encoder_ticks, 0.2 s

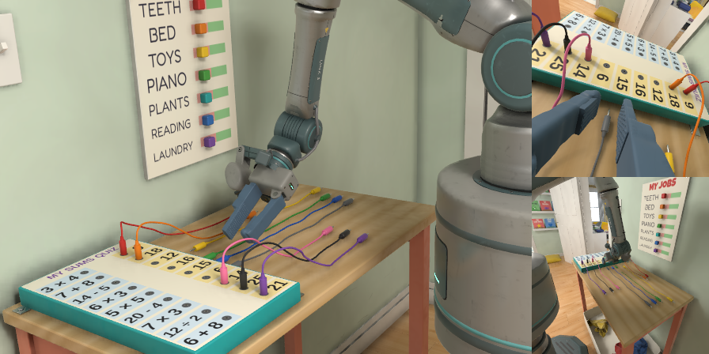R joints 33 56 110 77 55 10, 538 -97 73, 40 70 -60, 89 -44 9, 28. Torso joints 179. Base. Camera 187 1064 535, 23 -93 -29, -97 -22 -5
2429,2688,3300,2922,2678,2166,28,179,0,0,2048

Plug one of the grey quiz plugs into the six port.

2457,2770,3245,2928,2774,2117,28,179,0,0,2048
